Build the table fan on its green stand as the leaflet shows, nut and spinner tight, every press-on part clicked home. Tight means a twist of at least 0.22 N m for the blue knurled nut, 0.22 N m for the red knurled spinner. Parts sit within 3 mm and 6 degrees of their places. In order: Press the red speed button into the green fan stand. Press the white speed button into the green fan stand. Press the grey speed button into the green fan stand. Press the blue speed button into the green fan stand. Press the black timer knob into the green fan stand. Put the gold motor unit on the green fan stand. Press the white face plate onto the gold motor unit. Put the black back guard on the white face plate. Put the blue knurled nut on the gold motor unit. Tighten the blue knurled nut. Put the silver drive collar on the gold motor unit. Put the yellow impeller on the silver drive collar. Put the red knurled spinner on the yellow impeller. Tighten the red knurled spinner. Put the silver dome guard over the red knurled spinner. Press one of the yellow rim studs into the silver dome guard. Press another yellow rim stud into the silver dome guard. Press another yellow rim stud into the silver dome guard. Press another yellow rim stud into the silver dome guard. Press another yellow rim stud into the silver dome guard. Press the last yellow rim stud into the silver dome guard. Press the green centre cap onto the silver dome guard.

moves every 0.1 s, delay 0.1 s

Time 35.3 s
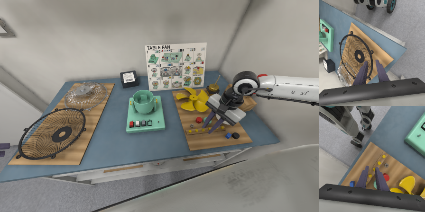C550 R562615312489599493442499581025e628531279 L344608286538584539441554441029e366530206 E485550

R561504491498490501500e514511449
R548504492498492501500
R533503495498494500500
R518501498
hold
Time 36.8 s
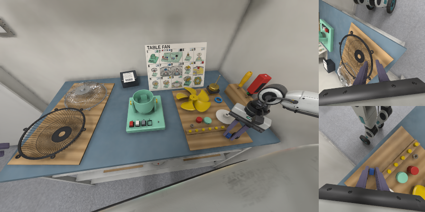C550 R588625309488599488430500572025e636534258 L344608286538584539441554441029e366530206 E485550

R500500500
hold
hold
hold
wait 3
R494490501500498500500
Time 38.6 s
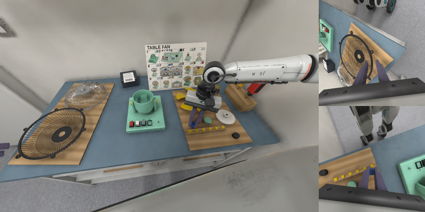C550 R534611318496598483405501531017e605525305 L344608286538584539441554440029e366531205 E485550

R439494510501484501500
R438494511500484501500
R438495511500484501500e438497521
R441497510501485501500
R445498510501486501500
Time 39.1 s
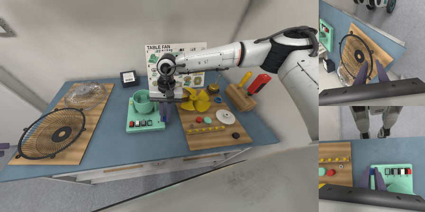C550 R503608323500598482400501503017e578524318 L344608286538584539441554440029e366531205 E485550

R460502508501489500500
R475505505501494500500
R489504503501497501500
R497501502
R500500501
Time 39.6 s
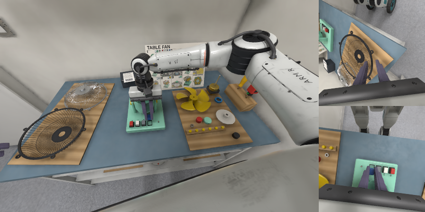C550 R487609325503598483401501489017e557526320 L344608286538584539441554441029e366531205 E485550

hold
hold
R501508499
R501515497
R500517495
R500515496
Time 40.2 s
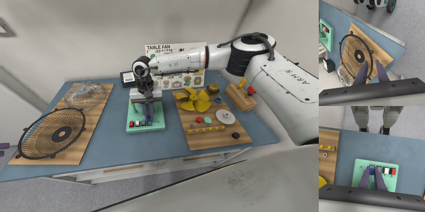C550 R487613325503598483401501489017e557529320 L344608286538584539441554441029e366531205 E485550

R500510498
R500506499
R500505500
R500507500
R500510500
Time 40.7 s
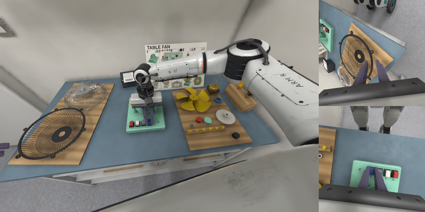C550 R487618324502599483401501489017e556531320 L344608286538584539441554441029e366531205 E485550

R500512500
R500510500
hold
R500507500
R500503499
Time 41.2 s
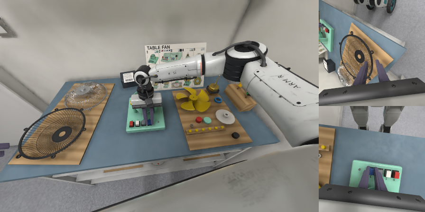C550 R487619324502599483401501489017e556532321 L344608286538584539441554441029e366531206 E485550

R500500500
R500498500
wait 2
R500498500500500500510
R500498500500500500505
hold
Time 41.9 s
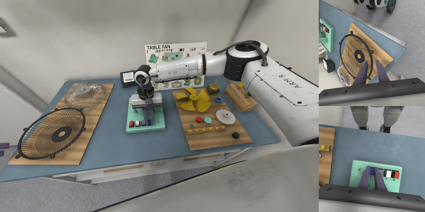C550 R487619324502598483401500489017e556532320 L344608286538584539441554441029e366531205 E485550

hold
hold
hold
hold
hold
R505491499500502500500
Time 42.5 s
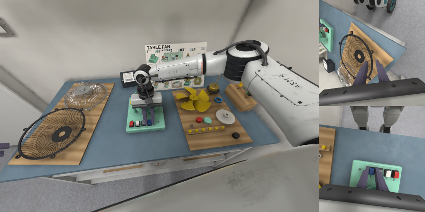C550 R487619324502599483401500489022e556532320 L344608286538584539441554441029e366531205 E485550

R513484498501506500517
R532486497502513500500e538484498
R549493494502521500500e554486494
R557499493501525500500e563491488
R559502492502525499500
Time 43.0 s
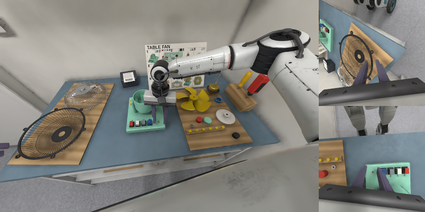C550 R503613322498599486401500514039e572526319 L344607286538584539441554441029e366531205 E485550

R560502492502526499500
R560502492502526499500
R560503493501526498500
R560503493501526497500
R560503493502525497500
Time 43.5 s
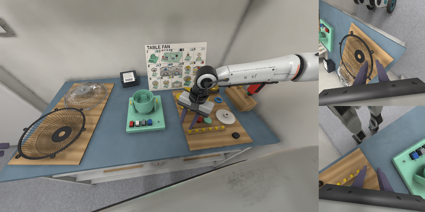C550 R540615317494600493423500564039e613526299 L344607286538584539441555441029e366531205 E485550

R560502492502525497500
R560503492501526497500
R560503493501526497500
R560503493501526497500
R560503493500525497500
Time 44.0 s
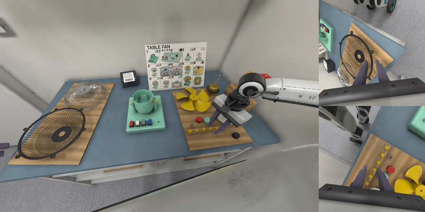C550 R573616313496600499463499593039e633533268 L344608286538584539441554441029e366531205 E485550

R558503493500524497500e511514449
R554502494500523497500
R541501495500518497500
R528501496500512497500
R514501499500506498500
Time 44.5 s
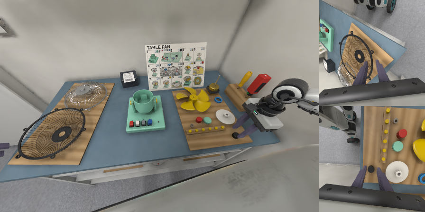C550 R598617310499600500500500600039e637538247 L344608286538584539441554441029e366531205 E485550

hold
hold
R500500500
R498500500
R487499502501499501500
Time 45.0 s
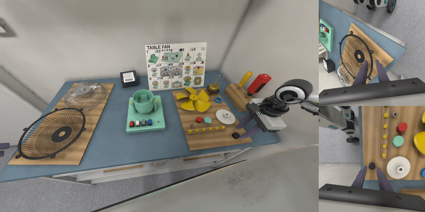C550 R599617310500600500501500600039e637538246 L344608286538584539441554441029e366531205 E485550

R473498504501499503500
R457497506502498504500
R445497507503498505500
R439496508503498505500
R437496508503498506500
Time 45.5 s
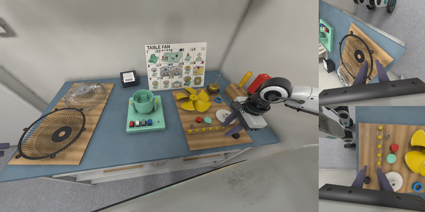C550 R578616313494600504499496600039e636535257 L344608286538584539441554440029e366531205 E485550

R436496508504497506500
R436496508504497506500e478487549
R437495508503498507500e473485549
R437495509503498507500e468486548
R437496509503498507500e462491546
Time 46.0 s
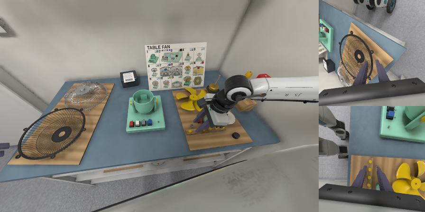C550 R539613318482598510494489599039e621526290 L344607286538584539441554440029e366531205 E485550

R436496509503497507500e461492542
R436496509503497507500
R437495509504498507500
R439495509504498507500
R443495508503498506500e456500523
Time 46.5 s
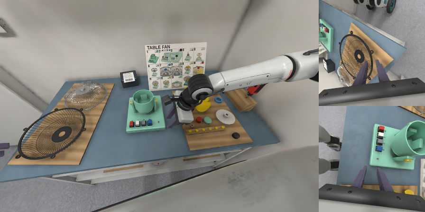C550 R505611322471595514491483598039e596525311 L344608286538584539441554440029e366531205 E485550

R455497507502498505500
R470497506502499504500
R486498504
R495499502
hold
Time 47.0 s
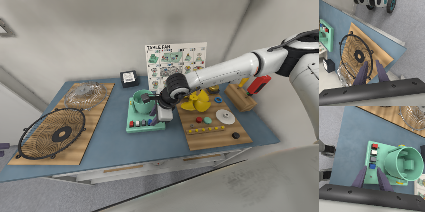C550 R490610324466593515491481598039e585525316 L344608286538584539441554441029e366531205 E485550

hold
hold
R498510504490499500500
R495518507481498500500
R493519506485498500500
R493517501494499500472
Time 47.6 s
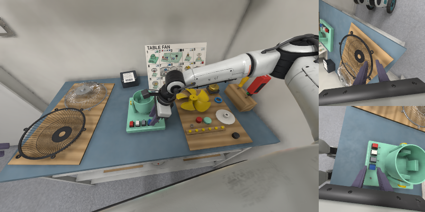C550 R489615326466594499489498599039e582530317 L344608286538584539441554440029e366531205 E485550

R496510499
hold
hold
hold
hold
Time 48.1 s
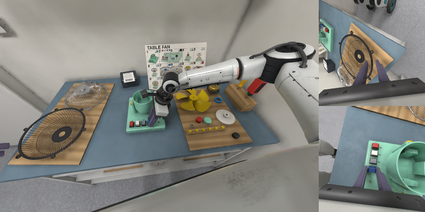C550 R487619326466594496489500599023e581532317 L344608286538584539441554441029e366531205 E485550

hold
hold
R500494500500500499500
R501487500500500497500
R501484500501500489500
R503486500502500481500
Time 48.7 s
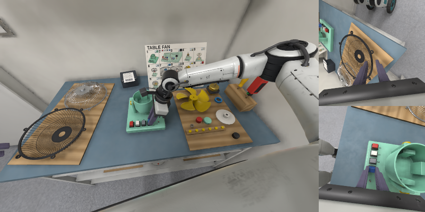C550 R488615326470595496489500599023e577528318 L344608286538584539441554441029e366531205 E485550

R503488501503500479500
R503490500502500481500e458480502
R502493500501500488500
R501496501501500495500
hold
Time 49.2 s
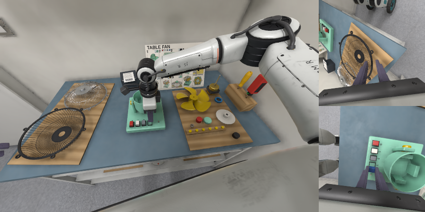C550 R489609326500600500489500599023e561519320 L344608286538584539441554440029e366531205 E485550

R500500500
hold
hold
R498508500
R496516499
R495517499
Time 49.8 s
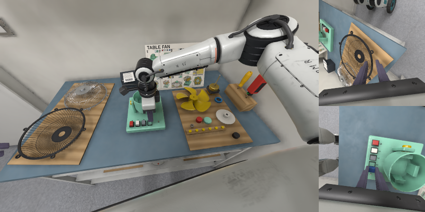C550 R489611326500600500489500599023e560520320 L344607286538584539441554441029e366531205 E485550

R496514500500500500500
R498510500
R500506500
R500505500
R500507500
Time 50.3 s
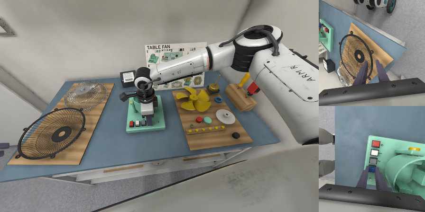C550 R487618326500600500488500599023e557524320 L344607286538584539441554441029e366531205 E485550

R500510500
R500511500
R500511499
R500510499
R500507499
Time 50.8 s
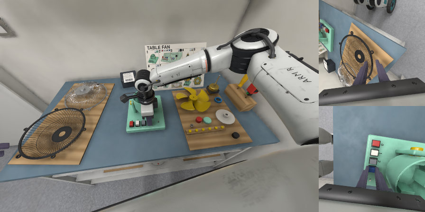C550 R487619326500600500489500599023e556525321 L344607286538584539441554441029e366531206 E485550

R500503499
R500501499
R500499499
R500498499
hold
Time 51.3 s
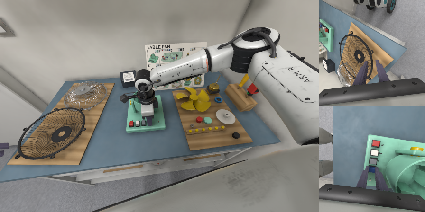C550 R487619326500600500489500599023e557525320 L344607286538584539441554440029e366531205 E485550

hold
R500500500
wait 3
R500500500500500500510
R500500500500500500508
hold
hold
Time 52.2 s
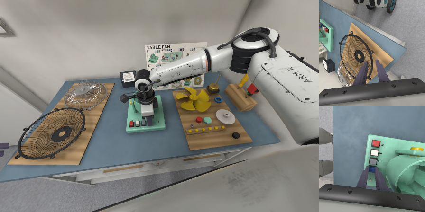C550 R487619326501600500489500599023e557525320 L344607286538584539441554441029e366531205 E485550

hold
hold
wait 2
R505490499
R513482498500500500508
R531485495500501500500
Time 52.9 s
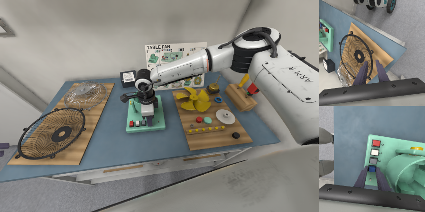C550 R489616326500600500489500599031e560523320 L344608286538584539441554441029e366531205 E485550

R549494493500502500500
R557499492500502500500
R559501491499502499500
R560502491499502499500e554498481
R561502492e555499475
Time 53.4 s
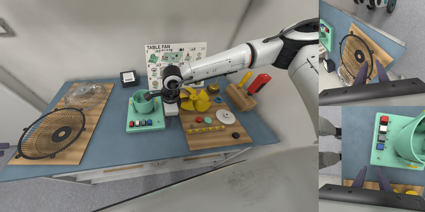C550 R513614322500600501492499600039e584520316 L344607286538584539441554441029e366531205 E485550

R561502492500502500500e557503468
R560503491e554507463
R560503491499502499500e550509458
R560503492499502499500e547516452
R561503492500502499500e545523444
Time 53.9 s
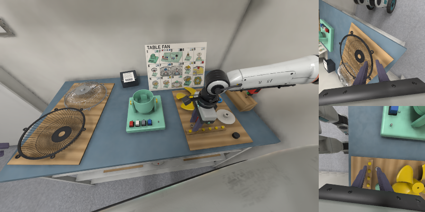C550 R550615317499600500495500600039e620525291 L344607286538584539441554441029e366531205 E485550

R562503491500502499500
R561503491499502499500
R560502493499502498500
R558502493500502498500
R554502493500502499500e508516451
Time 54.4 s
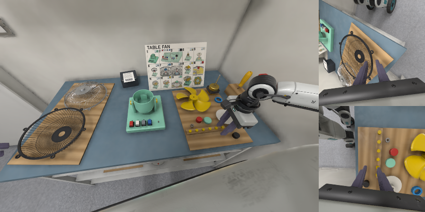C550 R583616313499600500499500600039e636535257 L344607286538584539441554441029e366531205 E485550

R543502494
R528502496
R514501498
R505500500
hold
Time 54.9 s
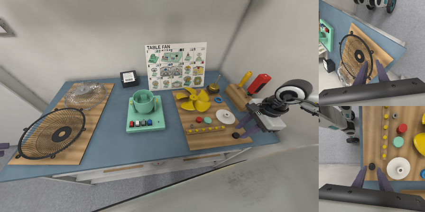C550 R599617310499600500500500600039e637539246 L344608286538584539441554441029e366531205 E485550

hold
hold
hold
R499509500
R498519500500501500500
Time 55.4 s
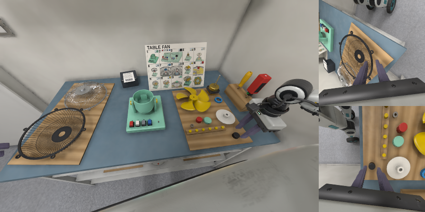C550 R599619310500600500500500600039e637539247 L344608286538584539441554441029e366531205 E485550

R499522500
R500519500
R500511500
hold
hold
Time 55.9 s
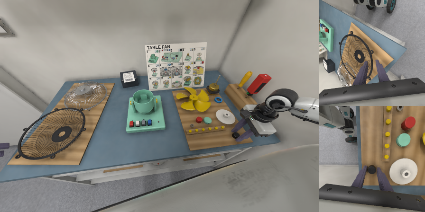C550 R599627310500600500501500600039e637538249 L344608286538584539441554441029e366531205 E485550

R500500501500500500480
hold
hold
hold
hold
hold
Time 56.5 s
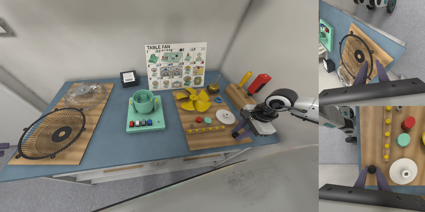C550 R599627310500600500501500600030e637538249 L344608286538584539441554441029e366531205 E485550

hold
hold
R492489501
R482479503
R464479507
R446483510
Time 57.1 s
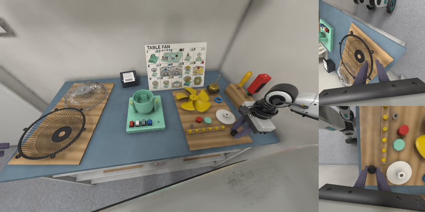C550 R590620312500600500501500600030e636536255 L344608286538584539441554441029e366531206 E485550

R437487511
R435490511
R435492511e469479563
R435493511e460477562
R434493513
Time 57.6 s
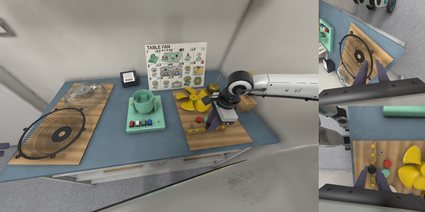C550 R558614317501600500501500600030e626528284 L344607286538584539441554440029e366531205 E485550

R433494513
R434495512
R435496512
R436497513e440496530
R439499512e442498523
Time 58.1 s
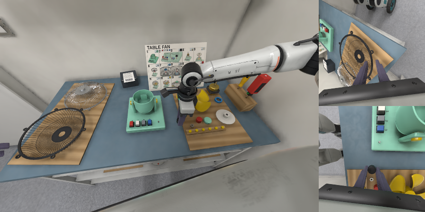C550 R522612324501600499501501600030e595521311 L344608286538584539441554440029e366531205 E485550

R453502509e457501514
R471505506
R487504505
R496501503
hold
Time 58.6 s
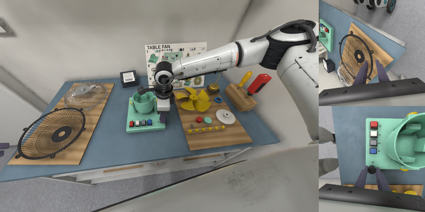C550 R504613327500600499501501600030e574521318 L344607286538584539441554441029e366531205 E485550

hold
hold
R495504500
R490508500
R489509500
R490507501
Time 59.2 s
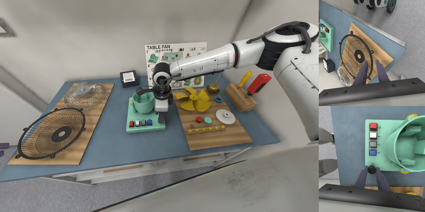C550 R501615327500600499501501600030e571523319 L344607286538584539441554440029e366531205 E485550

R494505500
R498504500
R501505500
R501506500
R500508500
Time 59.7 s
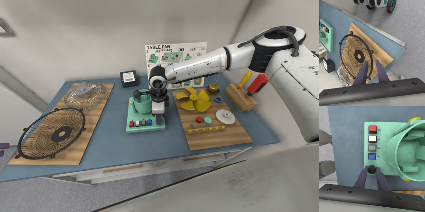C550 R499618327500600500501500600030e569524320 L344607286538584539441554441029e366531205 E485550

R500510500
R500511500
R500513500
R500513500
hold
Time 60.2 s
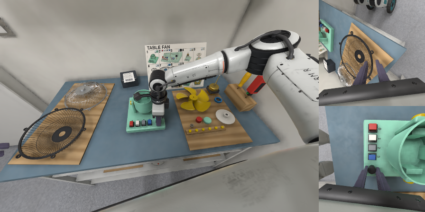C550 R499621328500600500501500600030e568526320 L344607286538584539441554441029e366531206 E485550

R500508500
R500503500
R500501500
R500500500
hold
hold
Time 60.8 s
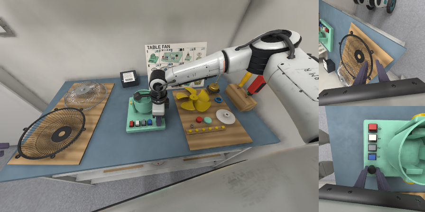C550 R499620327500600500501500600030e569526320 L344607286538584539441554441029e366531205 E485550

R500499500
R500498500
hold
hold
R500500500
hold
hold
hold
R500500500500500500510
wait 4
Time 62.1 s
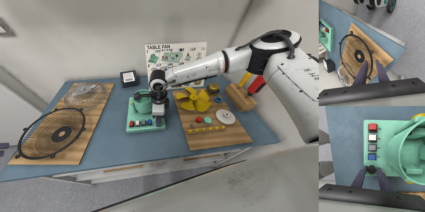C550 R499620327500600500501500600040e569526320 L344607286538584539441554441029e366531205 E485550

hold
R504488502500501500500
R510476507500503500488
R525474519500509502500
R541479529500514503500
R549482535500517503500
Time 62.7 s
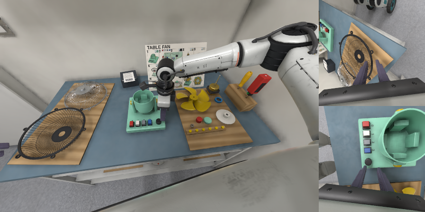C550 R507611333498600500511500599038e576522318 L344608286538584539441554441029e366531205 E485550

R551483536501518503500
R550484536501518503500e538496482
R551485536501518503500e531496483
R551484537502518502500
R551484537502518502500
